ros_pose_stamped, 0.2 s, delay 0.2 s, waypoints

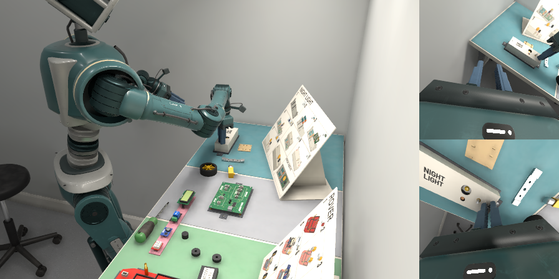R 516 16 54, 0 0 -100, -2 -100 0, 8. L 457 295 139, 77 -29 -57, -34 -94 2, 27. Base. Camera -122 -1173 732, 39 80 -45, 90 -44 -1
right_pose: {position: {x: 0.5156, y: 0.0160, z: 0.0543}, orientation: {x: -1.000, y: 0.011, z: 0.001, w: 0.002}}
right_gripper: {position: 0.0077}
left_pose: {position: {x: 0.4568, y: 0.2954, z: 0.1387}, orientation: {x: 0.874, y: -0.147, z: 0.455, w: 0.088}}
left_gripper: {position: 0.0272}
base: {forward: 0.0000, left: 0.0000, turn_left: 0.000}

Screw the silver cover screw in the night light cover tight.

right_pose: {position: {x: 0.5156, y: 0.0160, z: 0.0543}, orientation: {x: -0.895, y: 0.446, z: -0.001, w: 0.001}}
right_gripper: {position: 0.0002}
left_pose: {position: {x: 0.4572, y: 0.2949, z: 0.1383}, orientation: {x: 0.874, y: -0.147, z: 0.455, w: 0.088}}
base: {forward: -0.0001, left: -0.0001, turn_left: 0.001}
